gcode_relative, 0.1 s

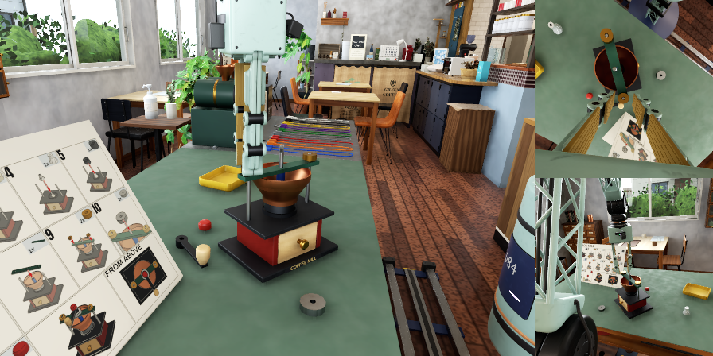R 640 96 207, 0 0 -100, -44 90 0, 45. Camera 503 674 380, 17 -93 -34, -98 -19 2

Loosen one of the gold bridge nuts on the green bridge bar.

G91 G1 X-0.1 Y-0.2 Z-0.4
